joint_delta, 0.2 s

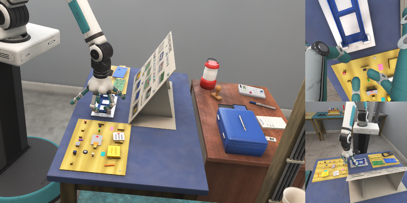R joints 12 32 112 3 36 39, 540 -93 60, 0 3 -100, 60 -80 -2, 45, tips 0 -30 134, 111 -36 131, 18 25 133, -18 25 133, -109 -35 133. Torso joints 675. Base. Camera 1024 -1135 786, -21 84 -51, 94 31 12

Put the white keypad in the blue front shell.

R514510482500505641502t500498500i502499498m501502501r499502501l496499496 B500500500
